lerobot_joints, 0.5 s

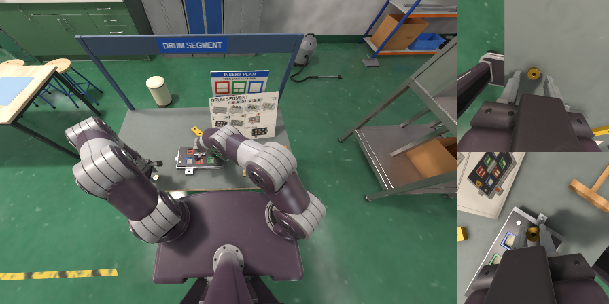R joints -43 51 49 47 -41 41 125, 452 48 75, 29 -33 -90, -74 -67 1, 28. L joints 42 43 47 81 0 10 48, 320 426 49, 0 0 -100, 100 1 0, 50. Torso joints 885. Base. Camera 8 2 883, 48 -1 -87, -2 -100 0
{"right_j1.pos": -43.3, "right_j2.pos": 50.8, "right_j3.pos": 49.5, "right_j4.pos": 47.3, "right_j5.pos": -41.4, "right_j6.pos": 41.1, "right_j7.pos": 124.6, "right_grip.pos": 30, "left_j1.pos": 42.3, "left_j2.pos": 42.6, "left_j3.pos": 46.6, "left_j4.pos": 80.5, "left_j5.pos": 0.0, "left_j6.pos": 10.3, "left_j7.pos": 48.4, "left_grip.pos": 54, "t1.pos": 885.5, "forward.pos": 0.0, "left.pos": 0.0, "turn_left.pos": 0.0}

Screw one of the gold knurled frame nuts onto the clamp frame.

{"right_j1.pos": -43.9, "right_j2.pos": 50.6, "right_j3.pos": 50.1, "right_j4.pos": 47.3, "right_j5.pos": -41.9, "right_j6.pos": 41.0, "right_j7.pos": 125.7, "right_grip.pos": 0, "left_j1.pos": 42.4, "left_j2.pos": 42.7, "left_j3.pos": 46.5, "left_j4.pos": 80.4, "left_j5.pos": 0.3, "left_j6.pos": 10.3, "left_j7.pos": 48.0, "left_grip.pos": 54, "t1.pos": 885.5, "forward.pos": -0.1, "left.pos": -0.2, "turn_left.pos": 0.0}
